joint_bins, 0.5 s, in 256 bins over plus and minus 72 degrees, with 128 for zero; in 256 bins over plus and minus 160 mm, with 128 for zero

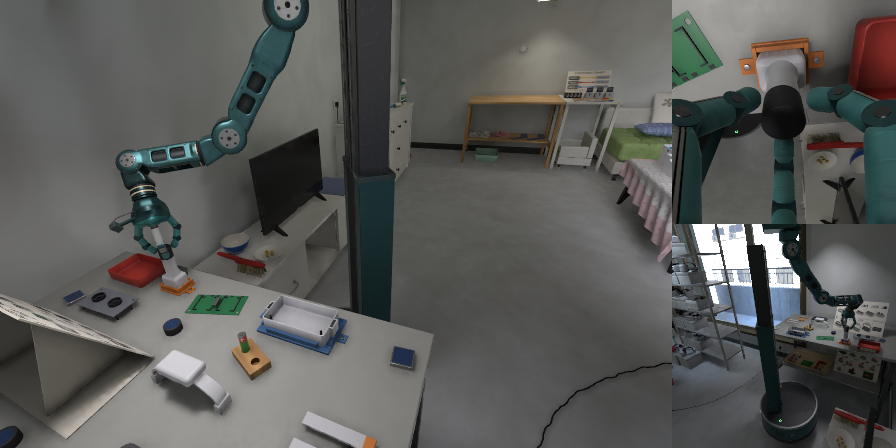R joints -4 28 59 37 -98 75, 505 88 140, 0 -3 -100, 35 -94 3, 43, tips 0 -30 153, 26 15 152, -26 15 152. Torso joints 834. Base. Camera 130 938 601, -13 -87 -47, -98 18 -6

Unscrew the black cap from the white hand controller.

124 108 160 111 179 222 75 128 128 128 128 128 128 128 128 128 128 128 128 128
